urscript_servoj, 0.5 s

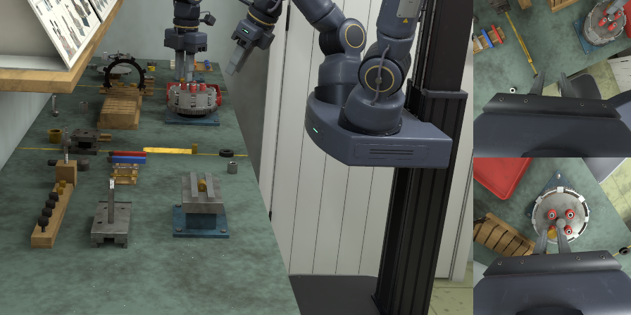R joints -21 49 8 73 -26 70 171, 533 -11 114, 0 0 -100, -73 68 0, 20. L joints -27 0 -29 114 -7 45 -33, 428 238 194, 36 -22 -91, -51 -86 1, 30. Torso joints 503. Base. Camera 606 1759 507, -12 -94 -33, -99 11 7
servoj([-0.3643, 0.8549, 0.1400, 1.2656, -0.4462, 1.2222, 2.9842]) # right
rq_move(210) # right
servoj([-0.4641, 0.0040, -0.5112, 1.9874, -0.1227, 0.7787, -0.5755]) # left
rq_move(186) # left
set_torso([0.503])
set_base([0.000, 0.000, 0.0000])

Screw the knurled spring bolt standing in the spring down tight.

servoj([-0.3460, 0.8587, 0.1718, 1.2654, -0.4701, 1.2324, 2.8339]) # right
rq_move(175) # right
